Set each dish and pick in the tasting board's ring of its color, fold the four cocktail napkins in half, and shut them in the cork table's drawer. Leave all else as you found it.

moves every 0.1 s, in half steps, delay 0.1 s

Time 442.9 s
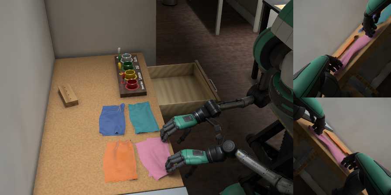C534 R524743528450586494420451465071t515505625i521592625m504590625r487590622l473590609e634729590 L527743484450586494586549487072t515496624i521408625m504410625r487411622l473410609e630711420

R514506502 L520502503i500506500m500502500
R516506502i500492501 L518504502i500506500
R516506502i500491501 L518504502m500503500
R516506504i500490501m501497500 L520504503i500506500
R514506504500500498500 L520504503
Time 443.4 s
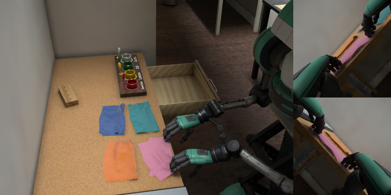C534 R527743528450586493420451465071t515505625i521592625m504590625r487590622l473590609e637728590 L531743484449586494586549487071t515496624i521409625m504410626r487411622l473410609e633711419

R514506502i500489500m501497500 L518504502i500507501m500504500
R512506502 L516504502
R510506501i500489500m500497500 L512504502
Ri500489500m500497500 L508504501
R506506501 Li500508500
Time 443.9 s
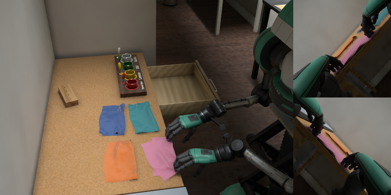C534 R529743529450586493420451465070t515505625i521590625m505589625r487590622l473590609e640728591 L535743485449586494586550487071t515496624i521409626m504410626r487411622l473410609e635711418

L504506501m501504499
Rm499498500 Li500509500
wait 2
Lm500502500
L502504502
Rm500499499 L500504502501500496500i500509500
R502508502 L496504501
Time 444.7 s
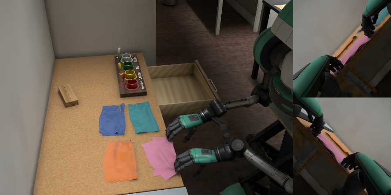C534 R529743529450586493420451465069t515505625i521589625m504588625r487590622l473590609e640728591 L535743485450586494586549487070t515496624i521410625m504412625r487411622l473410609e635711418

L490502501501500494500i500509500
L486502500m500501500
Rm500500501 L482504498499500492500
L480504497499500492500i500503500m500499500
Rm500501501 L478506497499500492500i500500501m500498500
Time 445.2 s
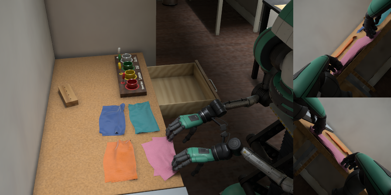C534 R530743529450586493420451465069t515505625i521589625m504588625r487590622l473590609e640728591 L532742485452588494587547487065t515496624i521418625m504413625r487411622l473410609e633711419

L476506499501500492500i500498501
L476504499501500492500i500497501
L476504499499498492500i500497500
L478504499499498492500i500496500
L478502501i500496500
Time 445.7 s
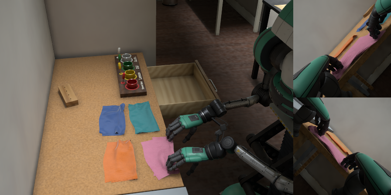C534 R530743529450586493420451465069t515505625i521589625m504589626r487590622l473590609e640728591 L527741485456590494590543488068t515496624i521415625m504411625r487411622l473410609e629711420

Ri500490501 L480502501501500494500i501496500
Rm501501500 L480502501501500494500i501496500
L482502500501500494500
L486502500i500497501m500500501
hold
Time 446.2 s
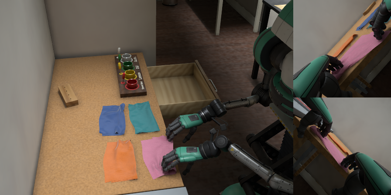C534 R529743529449586493420450465069t515505625i521588626m505589625r487590622l473590609e640728591 L523741485460591495591539488070t515496624i521411625m504411625r487411622l473410609e625711422

Ri500491500m499500500 L494504501500500498500
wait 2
Ri500492500 Li501500499
hold
L498500500500500500500
L498498500i500501500m500501499
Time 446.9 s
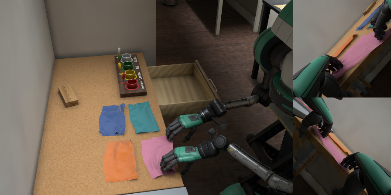C534 R529743529450586493420450465069t515505625i521589626m504590625r487590622l473590609e640728591 L523742485460592495591539488071t515496624i521409625m504410626r487411622l473410609e624711422

Ri499492500 L498494500498500498500i500501500
L498486500
L500480500
R502508502 L506478499499500504500
Ri500493500 L512480500499500508500
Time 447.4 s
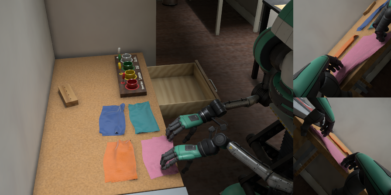C534 R529743529450586493420450465069t515505625i521588625m504590625r487590622l473590609e640728591 L523739485461592494592538488070t515496624i521411625m504411625r487411622l473410609e623710422

L520490501498500512500
L524500499498500516500
L527510497498500516500
L524514499498500514500
L516520500499500510500
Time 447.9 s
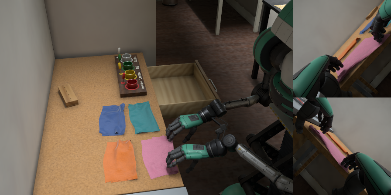C534 R530743529450586493420451465070t515505625i521589625m504590625r487590622l473590609e640728591 L528738484450587493586549487070t515496624i521411625m504411625r487411622l473410609e629711420

L508524501
L502522500
L498518500
L498512500
Ri500493500 L500508500
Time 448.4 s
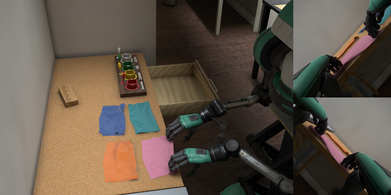C534 R530743529450586493420451465070t515505625i521589625m504590625r487590622l473590609e640728591 L529743484448585493585551487070t515496624i521411625m504411625r487411622l473410609e633713421

hold
hold
Li500502500
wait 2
Li500502501m500500501
Rm501499500
L498504500i499503501
L498504500
hold
Li500503500
Ri500492501 L500504500
L502504500
Rm499499500 L506504499
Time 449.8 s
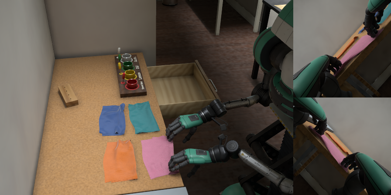C534 R530743529450586493420451465070t515505625i521589625m505589625r487590622l473590609e640728591 L529743485447585493585552487070t515496624i520410625m504411626r487411622l473410609e634713421

Rm499499499 L510504499i501504500
Rm499500500 L514502500
L514502500
L516504500i500505500
L516504500
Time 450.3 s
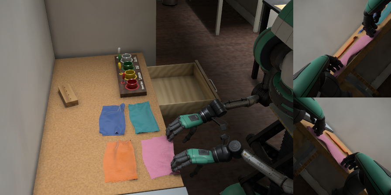C534 R530743529450586493420451465069t515505625i521589626m504589625r487590622l473590609e640728591 L532743485447585493585552487070t515496624i521410625m504411626r487411622l473410609e635713420

L516504502
Ri500493500 L514504502i500506501
L514504500i500506501m500500499
L514504500i500507501
L510504501m500501499
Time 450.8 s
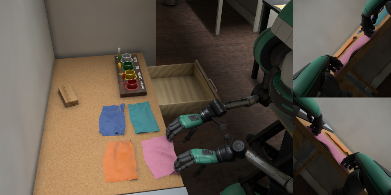C534 R530743529450586493420451465069t515505625i521589625m504589625r487590622l473590609e640728591 L535743485447585493585552487071t515496624i521408625m504410625r487411622l473410609e638713420

L508504501i500509500m500501500
hold
Li501510500
hold
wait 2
Re490498513
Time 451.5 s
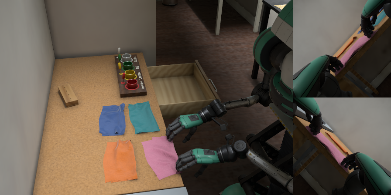C534 R530743529450586493420451465069t515505625i521589625m504589625r487590622l473590609e640728591 L536743485447585493584552487070t515496624i521410625m504411625r487411622l473410609e639713419

Re475494533 Li500509501
Re463488548
Re459484553
Rt500504500i500497500m501496500r500496500l499496500e464484546 Lt500495500i500503500m500505500r500504500l500503500
R500506500502500502500t500510500i500499500m500490500r500491500l499491500 L500504500498500502500t500489500i501500500m500510500r500509500l500509500
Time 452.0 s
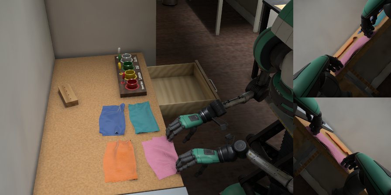C534 R530743529450586493420450465070t515505625i521589625m504589625r487590622l473590609e634726599 L536743485447584493584552487069t515496624i521411626m504411625r487411622l473411609e639713419

R498504500501500506500t500511500i500499500m500488500r500489500l499490500 L496500499497500506500t500487500i500499500m500512500r500511500l499510500
R496500497498500512500t500511500m500488500r500488500l500493499 L490496501496502512500t500488500m500512500r500512500
R494498497498500518500t500510500m500501499r500488500l500492499 L488494500498502518500t500490500m500499500r500512500l499507499
R492498497497500522500t500509500r500489500l500496500 L490496501497500522500t500491500r500507500l500504500
R492496497497500526500t500499499i500497500m500498499r500503500l500503500 L492496501497500524500t500499500i500504500m500501500r500497500l500497500
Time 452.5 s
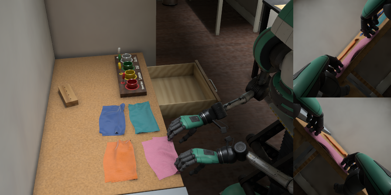C534 R528743528441580492426442466051t515519625i521589625m504583625r487573622l473576609e635726600 L534742485439579492579560485049t515479624i521410626m504420625r487427622l472424609e640713420

R494496497497500526500t500503499i500494500m500493500l500505500 L494498501497500524500t500502500i500500499m500502500r500501500l500501500
R494500497497500526500t500502500i500496500m500497500r500498499l500495500e539506463 L494498501497500524500t500498500i500505500m500508500r500504500l500504500
R494502497497500524500t500502500i500493500m500495500r500494499l500496500e535506460 L494500501497500524500t500497500i500509500m500510500l500504500
R494500499497500524500t499502500i500489500m500491500r500494500l500496500e534506454 L492500499497500524500i500513500m500511500l500505500
R494500499497500524500t499503500i500488500m500488500r500497500l500496500e533504450 L492502499497500522500t500498500i500512500m500505500
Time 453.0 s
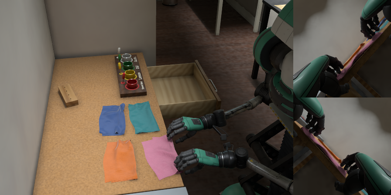C534 R526742528425566490440427467042t516523624i521582625m504579625r487571621l473574609e644727592 L532741485424565489565574484039t515476624i521417625m504427625r487431622l472427609e643716423

R494502497497500520500t500502500i500488500m500495500e519502466 L492500501499500520500i500512500m500503500
R495504495498500516500t500502500i500495500m500496500 L494500501498500518500t500495499i500501500m500502499
R494502497498500516500t500499500i500499500m501500500r500498500l500498500e476500527 L494502501498500514500t501487497i500503499m500505499r500502500l501501500
R496500499498500514500t501507498i500498499m500497499r500496500l500496500 L496500501499500510500t500501500i500504500m500501500r500500499l501500500
R498498502499500508500t500501500i500498500m500499500r501500500l499500500 L496500499499500506500t500498500i500506500m500501500r500504500l500504500
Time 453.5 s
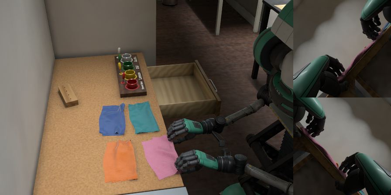C534 R524742527416553489453418469029t515525624i521570625m504569625r487568622l473570609e646728588 L530741485416552489554583482022t515468623i521428625m504434625r487432622l472430609e643718426

R500498500t500505499i500496499m500498500r500497500l500497500 Lt499507502i500500501m500498501r500499500l500499500
Rt501510498i500493499m500497500 Lt500501500i501500500m500501500r500501500l500501500
Rt500497500i500501500m500501500r500501500l500501500 Lt500504500i500501500m500499500r500498500l500498500
Rt500495501i500502501m500501500r500503500l500503500 Lt500502500i500502500
hold
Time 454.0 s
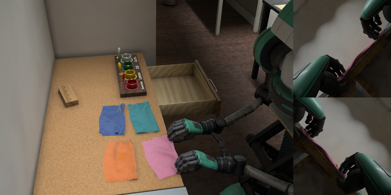C534 R524741527415551489454416469020t516531623i521565625m504567625r488566622l473568609e644728591 L530741485415551488552583482025t515473624i521432625m504433625r487432622l472431609e643718426

hold
Rr500499500l500499500 Li500501500r500501500l500501500
R500498500t500504500i500495500m500496500r500495500l500495500 L500498502t500496500i500506500m500504500r500505500l500505500
R500496500 L500496502
R500494500500500502500i500495500m500496500r500495500l500495500 L500494502502500502500t500496500i500506500m500505500r500506500l500506500
Rt500503500i500495500m500496500r500495500l500494500 Lt500496500i500506500m500505500r500506500l500506500
Rt500503500i500495500m500496500r500495500l500494500 Lt500496500i500506500m500505500r500506500l500506500
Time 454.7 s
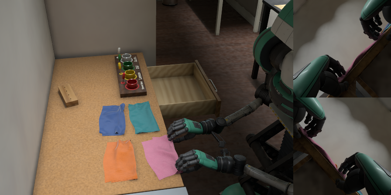C534 R524741527414551489455416469019t515530624i521563625m504564625r487563622l473565609e644728590 L530740485414550489552584482018t515471624i521438626m504436625r487437622l472435609e643718426

Ri500494500m500496501r500495500l500494500 Lt500496500i500506499m500505500r500506500l501506500
R500498500t500503501i500494500m500496501r500495500l500494500 Lt500496500i500507499m500505500r500506500l501506500
Rt499503500i500493499m500495500r500495500l500494500 Lt500496500m500505500r500506500l500506500
Rt499504500i500492499m500494499r500495500l500494500 Lt500496500i500506500m500505500r500506500l500506500
Rt500505500i500492499m500494499r500495500l500494500 Lt500496500i500507499m500505500r500506500l500506500
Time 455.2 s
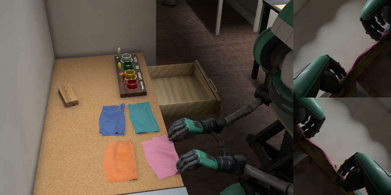C534 R524740527414550489455416470009t515533625i521558626m504558626r487556622l473556610e644728591 L530740485414550489551584483006t515465624i521444626m504444625r487446622l472445610e643718427

Ri500497499m500495500r500495500l500495500 L500502500t500495500i500503499m500505500r500505499
R498504500t500505500m500495500r500494500 Lt500495500m500505500
Rt500506500m500495500 Lt500494500m500506500
Rt500507500m500494500 Lt500492499m500506499
Rt500508499m500496499 Lt500492499m500502498
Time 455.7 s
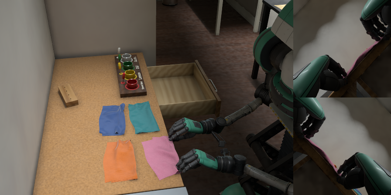C534 R524740527414550489455416470002t515538625i522557626m504552626r487548622l473549610e644728591 L530740485414550489551584482000t515462625i522445626m504448627r487451622l472450610e643718427

Rt501508498i499494499 Li499503499m500504498
Rt501516495i499490497m501494497 Lt501488496i499507498m501507497
Rt502522491i499486495m501491496 Lt501482493i499512496m501510496
Rt503525490i499485494m501490495 Lt502477490i499515495m502511495
Li499514494m501511495
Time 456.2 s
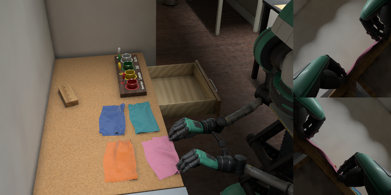C534 R524740527414550489455416470000t515540625i521556627m504552627r487547622l473549610e644728591 L530739485414550489551584482000t515460626i521445626m503448627r487452621l472451610e643718427

Rt502523490
hold
hold
R500506500 L498502500500500498500
R500502500501500496500 L500500500
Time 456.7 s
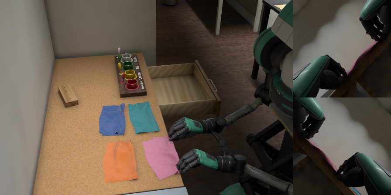C534 R524739527414549489456416470000t516542625i522556627m503552627r487547622l473549610e643728591 L530739485414550489551584482000t515458625i522445626m502448628r487453621l472451610e643718426

R498498500e505500495 L500496500501500496500
R500494500501500496500e504500497 L500492500501500496500
R500490502501500496500e507500493 L500486502501500496500
R500486500501500494500e512502485 L500484502501500496500
R500482500501500494500e510500485 L502480500501500494500
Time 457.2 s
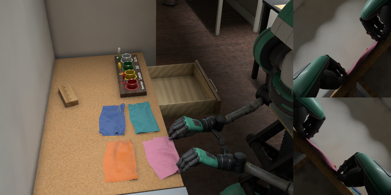C534 R524738527415552489453417469000t516543624i522556626m503551626r487547622l473549610e645728589 L530738485415552489553583483000t515457625i523445626m503450627r487453621l472451610e643718426

R502482500e507500495 L502482500501500494500t501485494i498511496m502507496
R502480500501500496500e499500504 L502482500501500496500t501490496i498508497m502506497
R502486500501500496500 L500486500501500496500
R500488500 L500488500
R500494500500500498500
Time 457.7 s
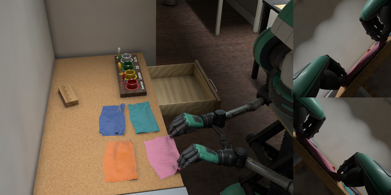C534 R524734527418556489450419469000t516544624i522556626m503550626r487547622l473549610e646728589 L530734485418556489557581483000t516458624i522445626m504450627r487453621l472451610e643718425

L500498500
hold
hold
R500496500500500498500 L500496500501500496500
R498490500501500494500 L500492500501500494500
R494478501501502490500 L496482499502500488500
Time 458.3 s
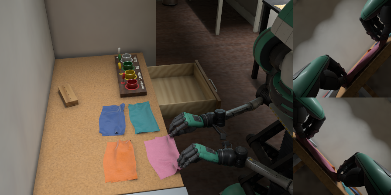C534 R524734527418556489449420469000t516544624i522556626m503550626r487547622l473549610e645728590 L530733485418557489558580483000t516458624i522445626m504450627r487453621l472451610e643717424

R494474501502500484500 L494476499502500484500
R494472499503500480500 L494470499502500482500
R494472499503500480500 L494470499503500480500
R494470499503500480500 L494468499503500478500
R494468499503498480500 L492466499503500478500
